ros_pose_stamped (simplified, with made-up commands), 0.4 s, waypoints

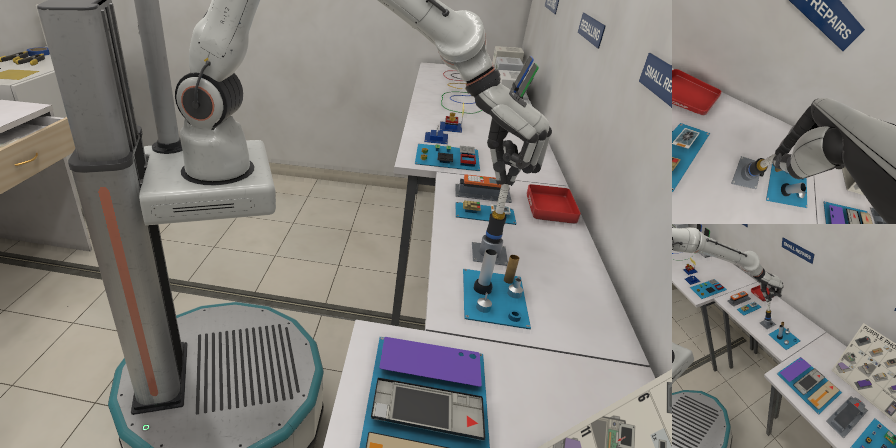R 649 -283 196, 0 -1 -100, 80 -59 1, 0, tips 21 54 177, 24 71 178, 9 62 103, -14 57 92, -30 55 83. Camera 97 -1083 621, 20 83 -52, 98 -21 3
pose: {position: {x: 0.6486, y: -0.2832, z: 0.1963}, orientation: {x: 0.893, y: 0.450, z: -0.001, w: 0.007}}
gripper: {position: 0.0000}
thumb: {thumb_x: 0.0210, thumb_y: 0.0541, thumb_z: 0.1774}
index: {index_x: 0.0240, index_y: 0.0706, index_z: 0.1775}
middle: {middle_x: 0.0087, middle_y: 0.0618, middle_z: 0.1034}
ring: {ring_x: -0.0138, ring_y: 0.0567, ring_z: 0.0920}
little: {little_x: -0.0304, little_y: 0.0555, little_z: 0.0827}

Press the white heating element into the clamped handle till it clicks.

pose: {position: {x: 0.6461, y: -0.2825, z: 0.1796}, orientation: {x: 0.893, y: 0.450, z: -0.003, w: 0.004}}
gripper: {position: 0.0005}
thumb: {thumb_x: 0.0220, thumb_y: 0.0638, thumb_z: 0.1743}
index: {index_x: 0.0257, index_y: 0.0629, index_z: 0.1750}
middle: {middle_x: 0.0087, middle_y: 0.0619, middle_z: 0.1007}
ring: {ring_x: -0.0138, ring_y: 0.0578, ring_z: 0.0900}
little: {little_x: -0.0303, little_y: 0.0565, little_z: 0.0804}
